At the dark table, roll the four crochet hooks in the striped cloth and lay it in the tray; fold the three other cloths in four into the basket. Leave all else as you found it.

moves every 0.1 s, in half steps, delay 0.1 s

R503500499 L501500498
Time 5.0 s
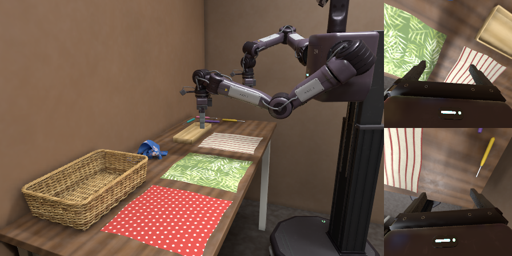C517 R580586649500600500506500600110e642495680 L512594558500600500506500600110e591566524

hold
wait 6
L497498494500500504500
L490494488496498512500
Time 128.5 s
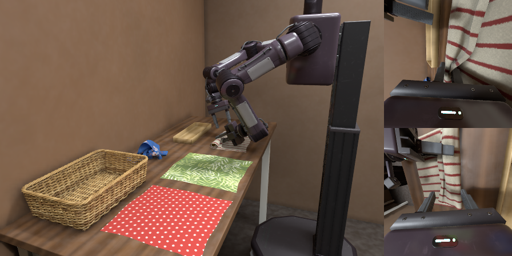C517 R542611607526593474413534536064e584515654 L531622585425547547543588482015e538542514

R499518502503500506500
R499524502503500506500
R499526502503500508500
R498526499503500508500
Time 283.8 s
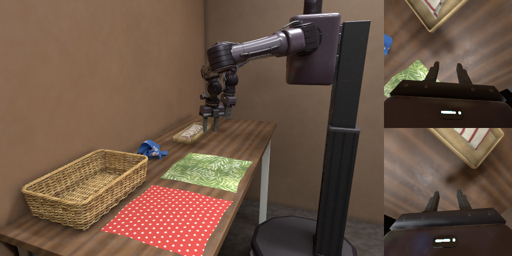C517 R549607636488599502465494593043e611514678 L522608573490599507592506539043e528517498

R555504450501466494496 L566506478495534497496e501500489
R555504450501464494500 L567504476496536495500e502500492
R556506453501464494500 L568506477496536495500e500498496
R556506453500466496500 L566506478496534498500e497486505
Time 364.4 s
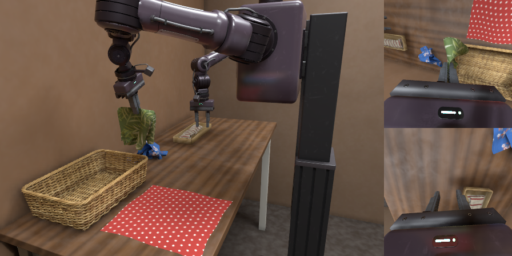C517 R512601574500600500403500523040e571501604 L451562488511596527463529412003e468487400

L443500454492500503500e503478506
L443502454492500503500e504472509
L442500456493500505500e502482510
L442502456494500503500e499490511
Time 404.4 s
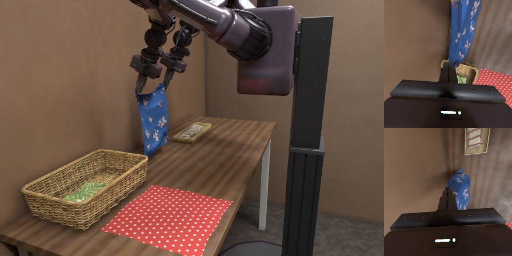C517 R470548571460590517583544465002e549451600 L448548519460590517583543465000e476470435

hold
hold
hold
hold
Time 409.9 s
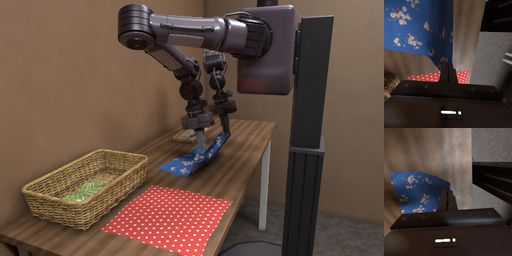C517 R538597537519598490586478453002e529491606 L511597486519598490586478453000e468494436

R533492472490504484500e499508497 L525492477490504484500
R525494477493504487500 L522494480491504486500e499494502
R519494485496502491500 L515496485494502490500
R513496489497502494500 L509498491497502494500
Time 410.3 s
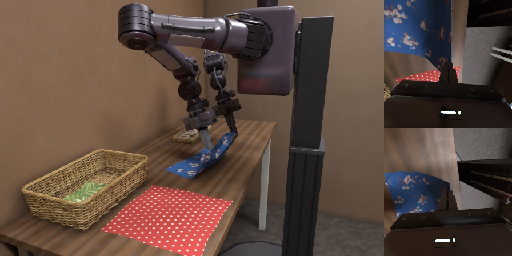C517 R545595531530594482581465452002e529492607 L516594481530594483581465452000e469493435

R508500493 L507500495
hold
hold
hold
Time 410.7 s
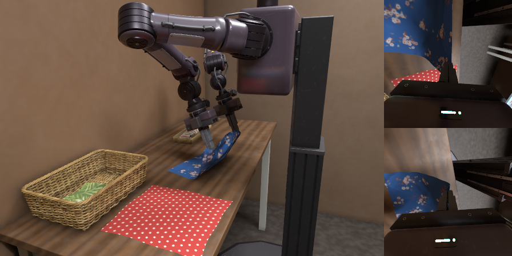C517 R546594529532593481579462452002e529493607 L517594480532593481579462452000e469493435

hold
R499506502 L496502503
R497510505 L491504509501502503500
R494514508501502503500 L485508515
R490518511503504504500 L480510521503504504500
R489524512504506505500 L475510526503506504500
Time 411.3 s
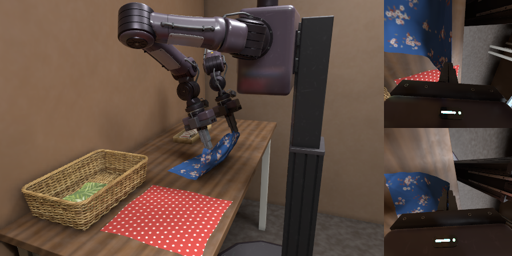C517 R545596530531593481579463452002e529494607 L515595481531593481579463452000e468493436

R486526513503506506500 L472512528503506504500
R483526516502506505500 L469514529503506506500
R482524518503506504500 L468514531503504506500
R481522519503506504500 L468514531503504504500
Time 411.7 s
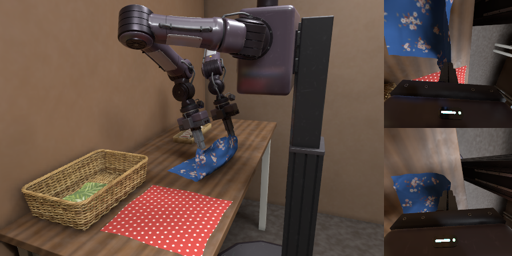C517 R542601533527594482578467448002e530496608 L508597488527594482578467447000e467494441

R476520519503504504500 L468516526503504504500
R476518519503504504500 L468516526503504504500e498498526
R474516520501504503500 L468516526501506503500
R474514520501504503500 L468516526502506501500
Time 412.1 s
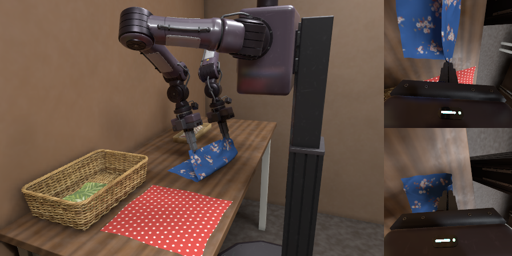C517 R537605538524595483577470444002e531497610 L501600494524595483577470444000e466494447

R476514521501506503500 L469518525502504501500
R476516519 L470520523501502503500
R476518519502502501500 L470524523501502503500
R476522519502502501500 L473526522
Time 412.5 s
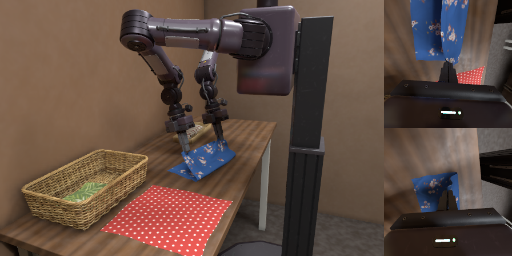C517 R531608542523596482576471441002e533498612 L493604500523596482576471441000e466496453

R478526516 L476530521502502501500
R481526515e505526507 L476532519
R484526514e505530507 L477532518
R485526515 L480530517
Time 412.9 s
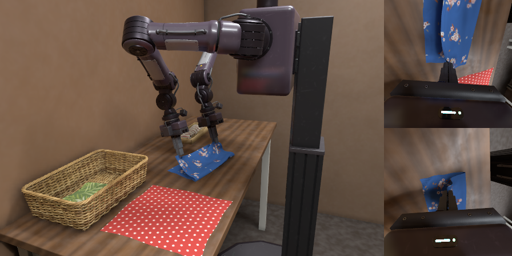C517 R525613546522596482575472441002e533501612 L487610505522596483575472440000e466499458

R487522511 L484526514
R492516507 L489520508
R494510503 L493512505
hold
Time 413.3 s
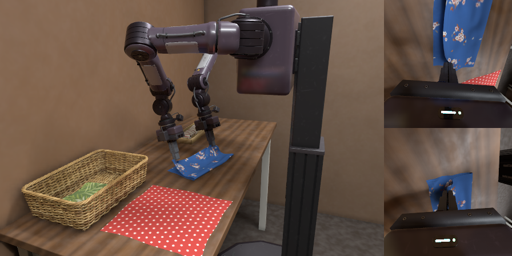C517 R522618549522596482575472441002e533504612 L483615508522596483575472440000e466502462

hold
hold
hold
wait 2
R499506502502500501500 L497506501
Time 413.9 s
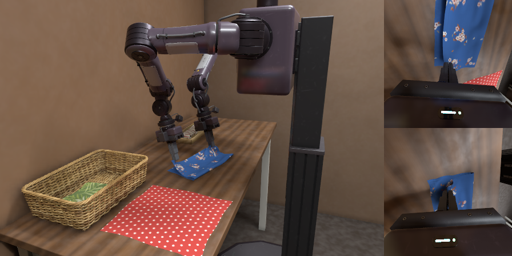C517 R522618549522596483575472441002e533504612 L483616508522596483575472440000e466503462

R498510504503500504500 L494514503
R496514507503500504500 L492520507501500503500
R495518509503502504500e504518502 L490524511
R494518508504500505500e508522506 L490524511
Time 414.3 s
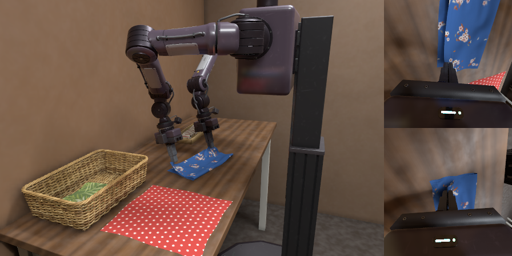C517 R521620551520597484576474440002e533505612 L481619510521596483575473440000e466504464

R494518508505500507500e505522503 L488524510502500501500
R495518506507500508500e504518502 L490522506504500505500
R495518504506500510500e503518499 L494518503
R497514501506500510500e505516503 L496514503503500504500
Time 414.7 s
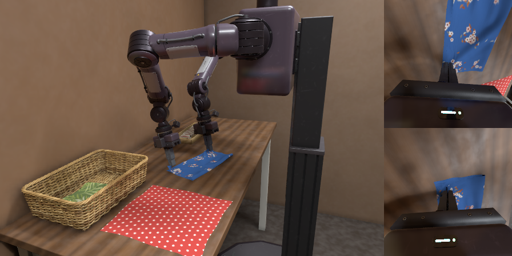C517 R519624552515598488577481439002e534510613 L479624511519597485576475440000e467508466

R499510502505500507500e505514503 L498510504
Re504510502
hold
hold
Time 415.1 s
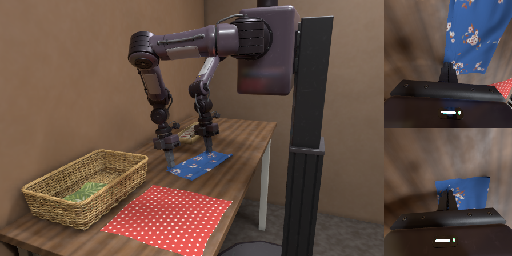C517 R519626553511599491578486439002e535513613 L478625512518597486576477439000e467509467

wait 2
R500502500
R500502500502500501510 L500502500501500503510
R500502500503500504506 L500502500503500504507
R500502500503500506513 L500502500504500505510
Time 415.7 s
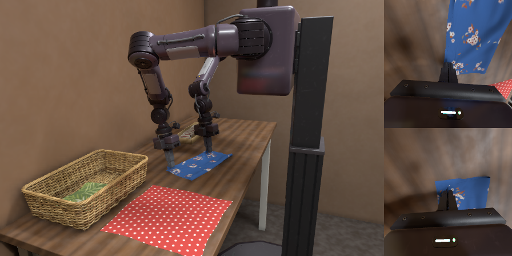C517 R519626553510599492578487439002e535513613 L478625512517598486576478439000e467509466

R500502500505500507500 L499500502506500505500
R499502502507500508523 L499500502505500507516e499490493
R499502502507500508500 L500500500505500507500
R499502502507500508529 L500500500505500507516
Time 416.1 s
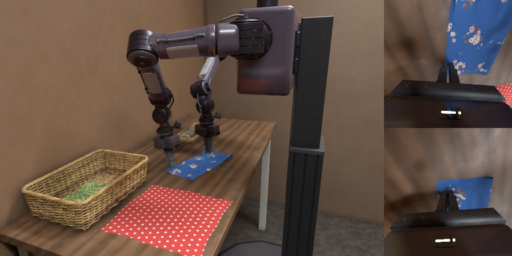C517 R518626553505600496578494438010e535513613 L477625513513599490577484439013e466507465

R497502501508500511500 L499500502505500507500
R497502501506500510509 L499500502505500507503
R499502502505500507500 L500500500504500505500
Le499508488
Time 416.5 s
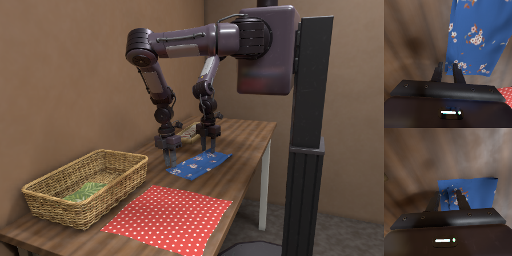C517 R517626554498600501578502438040e534513612 L477625513508600494578490438024e466507463

L503502499502500501500
R500502500
hold
hold
hold
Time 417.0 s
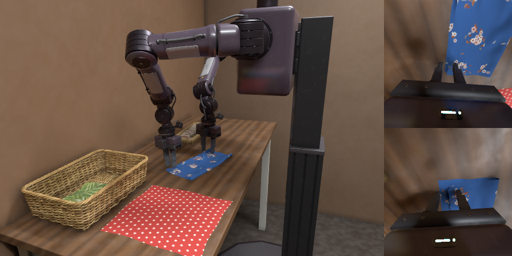C517 R517626554497600502578503438040e533513611 L477625513507600495578491438024e466508461

hold
L499502497
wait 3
R503492499 L502494501
R503484499 L503484499e499496493
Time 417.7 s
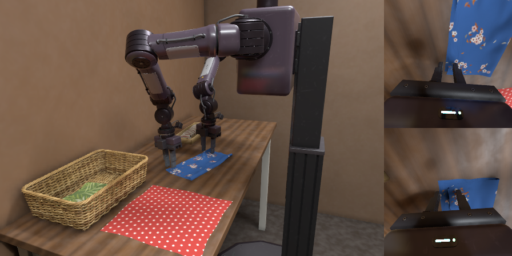C517 R517626554497600502578503438040e533513611 L477625513507600495578491438024e466508460

R503472499500502500500 L502470496e499490481
R503466499500506500500 L503462495500504500503
R505472498500516500500 L503458490501508503500
R509480496500524500500 L505458487501512503500
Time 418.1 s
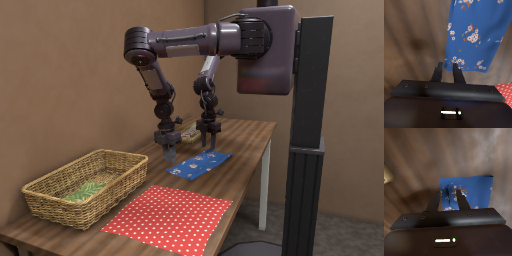C517 R518620554497600502577503436040e534510613 L477619512507600495577491437024e466505457

R511488497500528500500 L506458480502516501500
R512494495498530499500 L506460476504518502500
R512496495498532499500 L506462476504518502500
R512496495498534499500 L506462476504518502500
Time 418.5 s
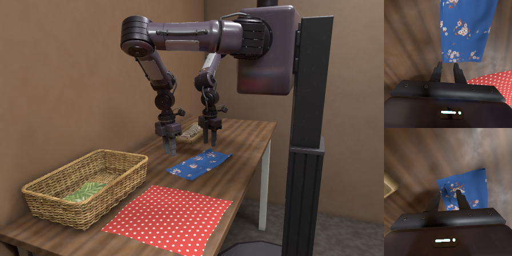C517 R519617553498600501562502422040e536510614 L478609508505600496570494428027e466498451

R512496495498534499500 L506460476503518504500
R512496495501532498500 L508462477501518503503e507466470
R512496495501532498500 L508462477502518501500e509468469
R512496495498532499497 L506462476504518502500e512470464
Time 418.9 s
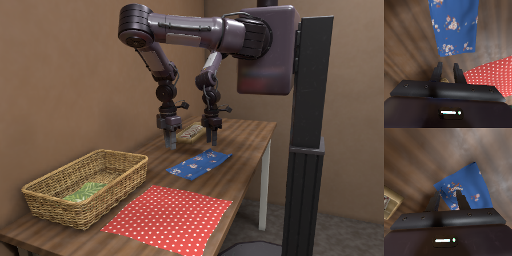C517 R522616552499600501540501408040e537511615 L479600503502600498559497419027e467492443

R511496497498532499500 L504462475504520502500e514472464
R511496497500532500500 L502464474501520503500e513478462
R511500497500530500500 L500472469501524503500e515486458
R509504496500528500500 L499478463500528500500e517488455
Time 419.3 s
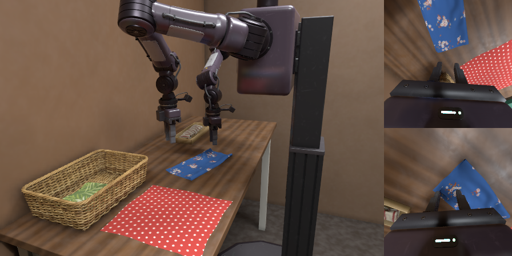C517 R524614551500600500516500401037e538513616 L479592498500600500546500411030e470486435

R509506496500526500500 L494482459500530500500e520490454
R509508496500524500500 L492484455500532500500e522498448
R510508498500524500500 L492484455500532500500e525504448
R510508498500524500500 L494486456500532500503
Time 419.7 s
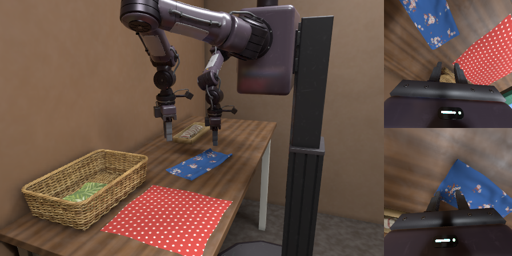C517 R526615550500600500496500400037e539515616 L478587489500600500525500403030e475484423

R508508497499524502500 L494486456500534500500
R509508496499524502500 L492484455500534500500
R511508497500524500500 L491484457500532500500
R511508497500524500500 L494486456497534501500
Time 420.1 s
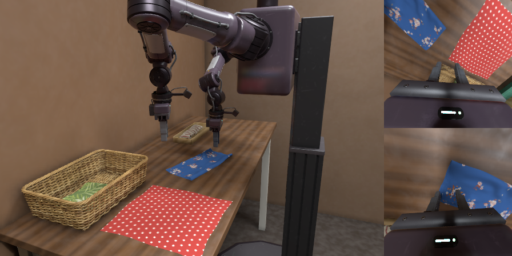C517 R527617550500600499477499403037e540517616 L476583479500600501499501400033e481485411

R510508498500524500500 L494486456497534501500
R510508498500524500500 L494484456500532500500
R511508497500524500500 L494484456500532500500
R509508496502524501500 L492484455500534500503
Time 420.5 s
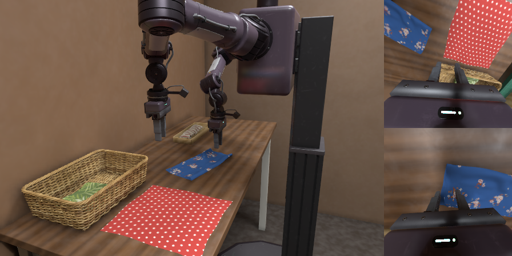C517 R529618549500600499459499409037e541520616 L474580469500600500474500403033e489488401

R508506497502524501500 L493486458500532500500
R508506497500522500500e500502500 L494488463500530500500
R507506499500516500500 L497490471497522501500
R504504500500510500500 L499494481497514501500
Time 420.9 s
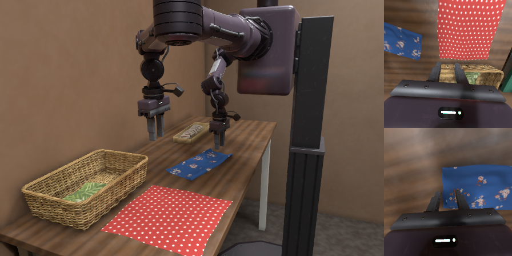C517 R531619549500600500443500418037e542521616 L472576460500600501451501413033e497493393

L499498493
R503502499 L501500498500502500500
hold
hold
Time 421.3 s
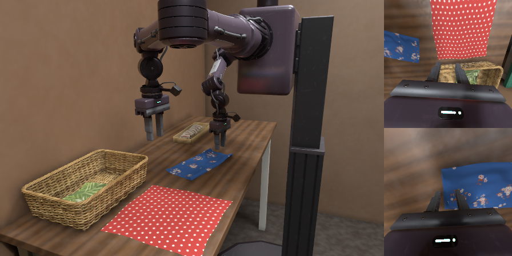C517 R531620549500600500440500420037e542522616 L471575458500600500446500416036e499495392

R502502501
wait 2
R499512497500502500500
R497522496500504500500
R497528496
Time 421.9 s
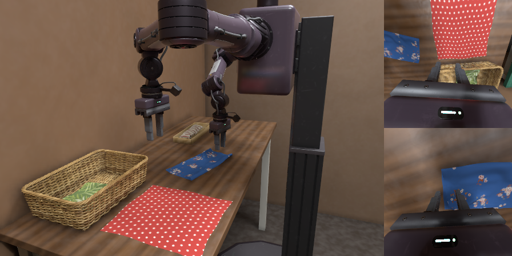C517 R531621548500600500439500421037e541522616 L471575458500600500446500416036e499494392

R497528496
R498522499
R500516500
R502512501
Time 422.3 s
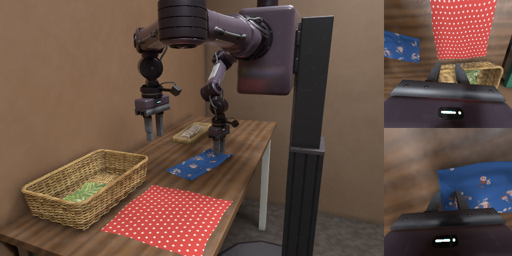C517 R530626548500600500438500421037e541525614 L471575458500600500446500416036e499494392

R503510499
R502506501499502502497
R502506501500502500496
R502506501500500500508
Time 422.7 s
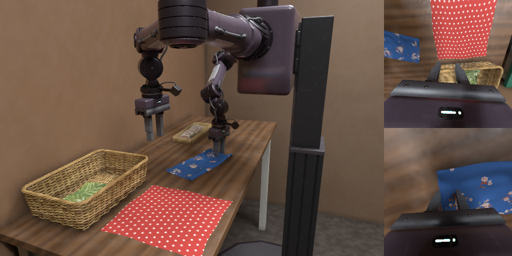C517 R530627548500600500438499422037e542526614 L471575458500600500446500416036e499494392

hold
hold
hold
hold
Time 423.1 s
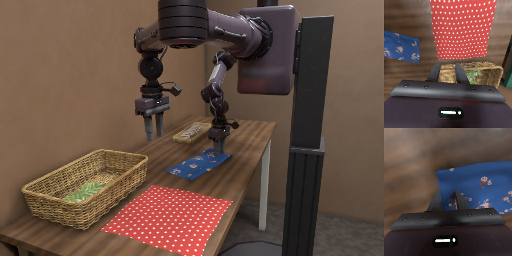C517 R530627548499600499438499422035e542526615 L471575458500600500446500416036e499494392

hold
R502506501501500498495
R501506498
hold
R499506497
R499506497502500501495
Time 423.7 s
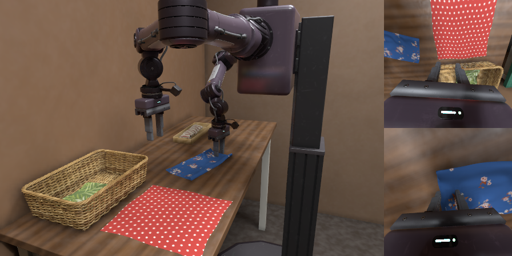C517 R530627547500600499438499421033e541526614 L471575458500600500446500416036e499494392

R497506496502500501495
R498506495501500498495
R498506495501502498495
R498506495500500500495
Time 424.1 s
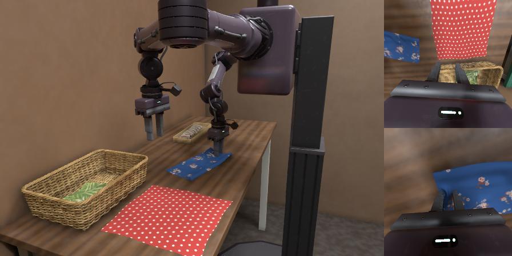C517 R529627546500600500438500421022e540527613 L471575458500600500446500416036e499494392

R497506496500500500495
R499506497500500500495
R499506497500500500495
R499506497500500500496
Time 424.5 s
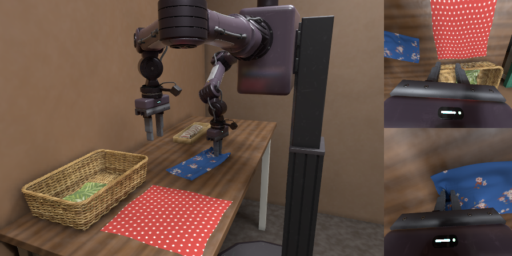C517 R528627545500600500438500422012e539527612 L471575458500600500446500416036e499494392

R501506498500500500497
R501506498500500500497
R500506496
hold
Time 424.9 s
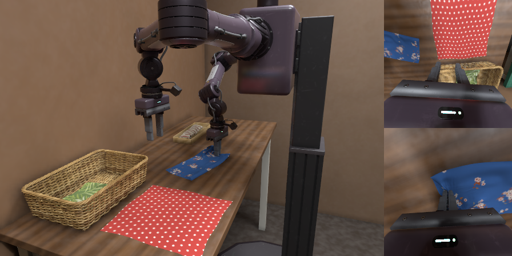C517 R528627545500600500438500421002e539527612 L471575458500600500446500416036e499494392

hold
R503506499500500500497
hold
hold
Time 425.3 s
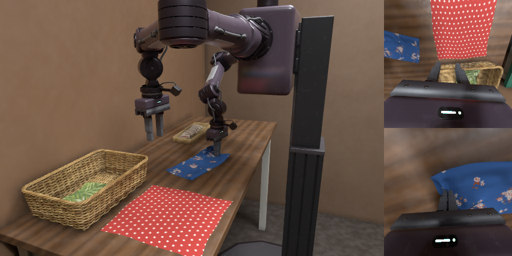C517 R527627544500600500438500421002e539527611 L471575458500600500446500416036e499494392

R503498499500502500504
R501492498
R499482497
R498472495
R497472494
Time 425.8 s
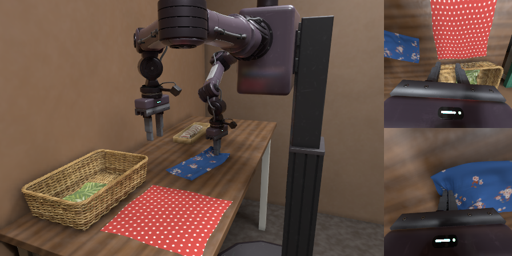C517 R527625544500600500438500422002e538526611 L471575458500600500446500416036e499495392

R494474490
R493474487
R493476487
R494482490
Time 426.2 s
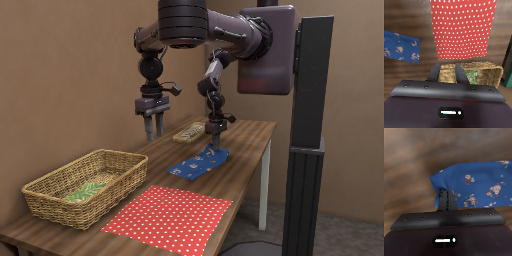C517 R525618542500600500438500422002e535523610 L471575458500600500446500416036e499494392

R495486493
hold
hold
hold
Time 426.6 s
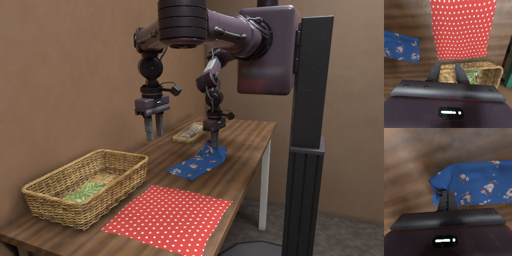C517 R524615540500600500438500422002e534522609 L471575458500600500446500416036e499494392

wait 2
R505508503
R508514506
R510520512e506500505
R511526513
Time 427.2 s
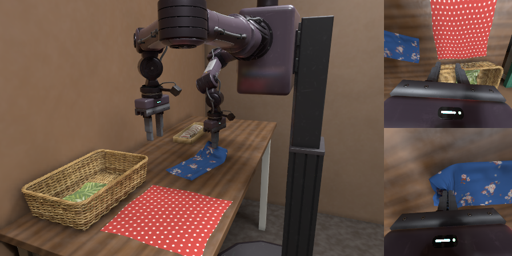C517 R525617541500600500438500422002e535523610 L471575458500600500446500416036e499495392

R511528513
R511526513
R509524509
R507522508500500500510
